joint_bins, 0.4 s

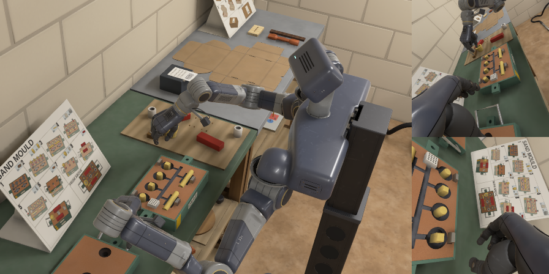R joints 24 71 -65 95 55 -78 -4, 540 -22 993, 25 -15 -95, 52 86 0, 13, tips 15 27 124, 15 67 125, 6 43 75, -10 40 66, -22 39 59. L joints 78 72 -43 74 107 -115 -64, 391 423 1063, 6 -16 -98, -34 92 -17, 96, tips 15 12 123, 21 -106 124, 4 -106 125, -13 -107 122, -28 -104 102. Torso joints 551. Base. Camera -111 1221 2109, 29 -74 -61, -91 -41 7

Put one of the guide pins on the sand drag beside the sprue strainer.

140 134 150 72 156 129 105 34 128 128 128 128 128 128 128 128 128 128 128 128 128 128 128 128 127 128 128 128 128 128 255 128 128 128 128 128 128 128 128 128 128 128 128 128 128 128 129 128 128 128
